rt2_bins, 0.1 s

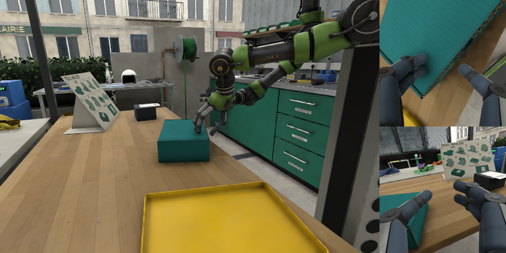R 473 -217 151, 100 0 2, 0 -100 -1, 33, tips 0 -26 146, 12 25 147, -12 25 147. L 483 36 84, 46 -1 -89, -77 -50 -39, 51, tips 0 34 146, 12 -33 146, -12 -35 147. Base. Camera 542 750 316, 0 -96 -29, -100 1 -2

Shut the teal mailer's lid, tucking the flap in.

0 129 127 128 125 128 129 184 128 126 128 128 128 128 128 129 128 128 128 129 128 128 128 156 128 129 128 128 126 128 128 128 128 128 128 128
